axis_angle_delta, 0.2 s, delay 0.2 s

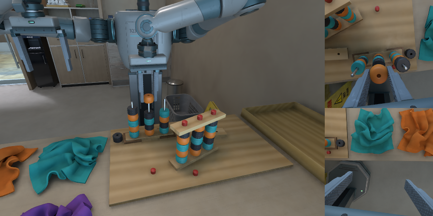R 434 -358 312, 0 0 -100, 0 -100 0, 128. L 487 2 199, 0 0 -100, 14 -99 0, 41. Base. Camera 1102 -14 495, -87 10 -48, 11 99 2

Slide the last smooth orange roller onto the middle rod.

right position: 0.0 0.0 0.0; rotation: -0.73 -0.68 -0.06 0.1
left position: 0.0 0.0 -1.5; gripper: 3.1
base: 0.0 0.0 0.0
